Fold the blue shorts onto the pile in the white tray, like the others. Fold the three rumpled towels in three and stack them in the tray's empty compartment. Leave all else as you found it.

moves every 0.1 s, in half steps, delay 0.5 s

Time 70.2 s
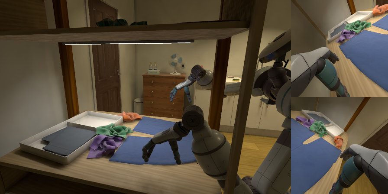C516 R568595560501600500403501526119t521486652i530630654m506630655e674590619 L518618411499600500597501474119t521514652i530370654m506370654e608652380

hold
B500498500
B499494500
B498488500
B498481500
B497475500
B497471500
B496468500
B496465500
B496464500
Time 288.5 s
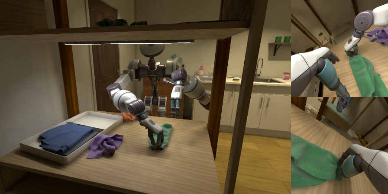C516 R511637465498600491586497449000t523559651i530579654m506554651e436581580 L546596503500600499517501599118t521511653i530373654m506372654e631605582

R500472500
R501474501
R501484501
hold
hold
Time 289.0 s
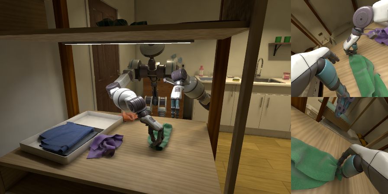C516 R512632466498600491586497449000t523559651i530579654m506554651e435579579 L546596503500600499517501599118t521511653i530373654m506372654e631605582

hold
hold
R510492496503502500500
R520486495504502499500
R528482496506502497500
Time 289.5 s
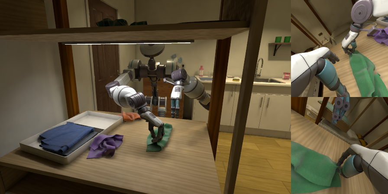C516 R512627466498600491586498449000t523559651i530579654m506554651e435577579 L546596502500600499517501599118t521511653i530373654m506372654e631605582

R527484494506502497500
R527482494504502499500
R526482493506502500500
R526482495506502500500e532476490
R527482494504502499500 L501500501
R527490494504504499500 L501496507500498500500
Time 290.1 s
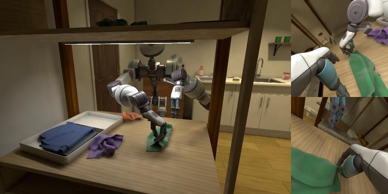C516 R517624465499600495585498448000t523559651i530579654m506554651e441575577 L546596502500600499517501599118t521511653i530373654m506372654e631605582

R530496494501504499500 L501492513
R531502496500504500500 L501490518500498500500
R530506497500504500500 L502490520500498500500
R533506497500504500500e521488497 L501490521500496500500
R531506496500504500500e520482498 L501488521501496499500
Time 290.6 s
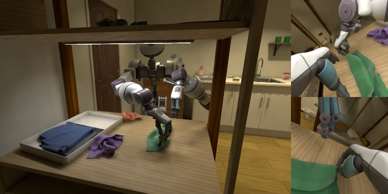C516 R523620464500600499584500446000t523559651i530579654m506554651e447571575 L546596503500600499517501599118t521511653i530373654m506372654e631605582

R531504496500504500500e521476497 L501488521
R530506497500504500500e521478497 L501488521501498499500
R530506497500504500500e521486497 L501490521e508490500
R530508497499504499500 L502490520500498500500e517482501
R530512497497504500500i499483494 L503492521e522478504
